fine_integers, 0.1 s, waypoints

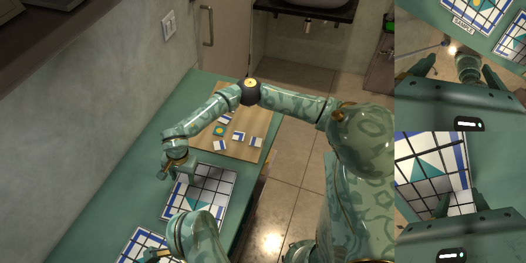R 612 -97 897, 0 0 -100, 99 -15 0, 52. L 477 251 1087, 1 0 -100, 1 -100 0, 110. Base. Camera 391 454 1801, 17 -64 -75, -98 -18 -8
61217,-9733,89702,-23832,-20442,0,5204,47680,25060,108691,31386,170,167,11000,0,0,0

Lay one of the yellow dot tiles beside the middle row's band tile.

60369,-11987,90338,-23820,-20432,15,5205,47683,24963,108733,31415,23,10,11000,26,78,6
